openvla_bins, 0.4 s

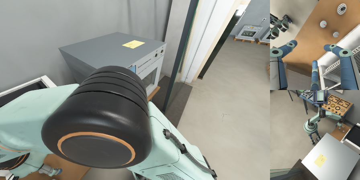R -365 306 398, -6 66 75, -87 -39 28, 75, tips 0 -63 147, 32 18 147, -32 18 147. Base. Head -32 44. Camera 672, 0 -72 -70

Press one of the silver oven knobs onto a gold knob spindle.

97 190 140 118 133 120 110 128 141 128 128 128 128 128 128 128 128 128 128 128 128
